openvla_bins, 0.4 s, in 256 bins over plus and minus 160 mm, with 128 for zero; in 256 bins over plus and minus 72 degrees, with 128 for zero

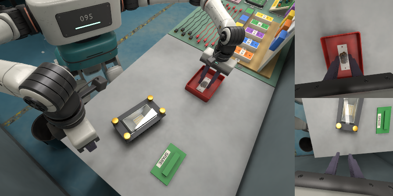R -170 124 473, -7 55 84, 64 67 -38, 32. L 273 -71 782, -7 55 83, -77 -56 30, 33. Base. Camera 613, 7 -55 -84

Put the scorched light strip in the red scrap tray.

128 128 128 128 128 128 64 128 128 128 128 128 128 92 128 128 128
